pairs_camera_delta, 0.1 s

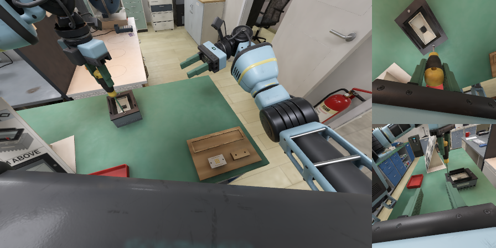R 4 -190 431, -88 47 -2, -41 -75 52, 50. L -271 -143 414, 0 58 81, 93 31 -22, 33. Base. Head 4 55. Camera 489, 0 -58 -82

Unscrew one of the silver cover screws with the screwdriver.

R: position x=+0 y=+0 z=+0 rotation rx=+0.0 ry=-0.1 rz=+0.0 | L: position x=+2 y=+0 z=+2 rotation rx=+0.0 ry=-17.7 rz=-24.2 grip=-33 | base forward=+0 left=+0 turn_left=+0.0 | head pan=-0.1 tilt=-0.1
